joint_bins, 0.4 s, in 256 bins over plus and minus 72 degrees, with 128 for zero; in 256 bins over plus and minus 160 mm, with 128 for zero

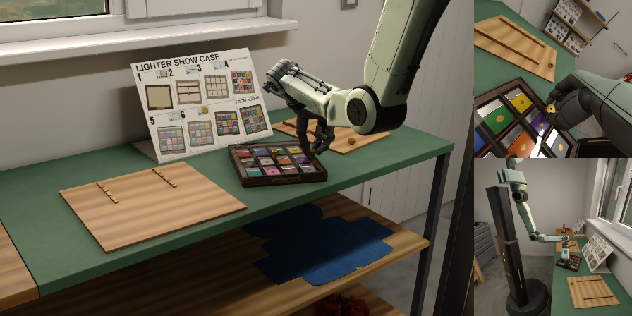R joints 57 9 85 -37 -94 88, 231 -454 51, 0 0 -100, -85 -53 0, 15, tips 16 39 148, 31 74 150, 7 72 149, -13 51 68. Torso joints 773. Base. Camera 339 965 629, 7 -91 -40, -100 -8 1

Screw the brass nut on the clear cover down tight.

129 123 135 129 138 113 41 127 123 128 128 132 129 128 131 129 128 128 128 128 128 128 128
